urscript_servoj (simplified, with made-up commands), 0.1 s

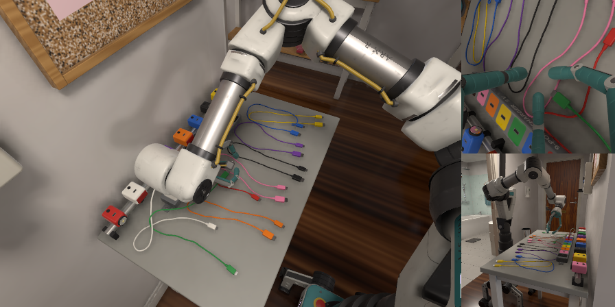R joints 117 13 -123 109 107 -102 6, 498 -167 89, -12 -68 -72, 13 71 -69, 30, tips 0 -22 200, 18 10 200, -18 11 199. Torso joints 276. Base. Camera 277 201 681, 32 -53 -79, -88 -47 -4
servoj([2.0415, 0.2314, -2.1398, 1.9051, 1.8710, -1.7855, 0.0988])
rq_move(212)
set_thumb([0.000, -0.022, 0.200])
set_index([0.018, 0.010, 0.200])
set_middle([-0.018, 0.011, 0.199])
set_torso([0.276])
set_base([0.000, 0.000, 0.0000])

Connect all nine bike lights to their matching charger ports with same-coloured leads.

servoj([2.0121, 0.2096, -2.1697, 1.9174, 1.8182, -1.7849, 0.0837])
set_middle([-0.019, 0.011, 0.200])
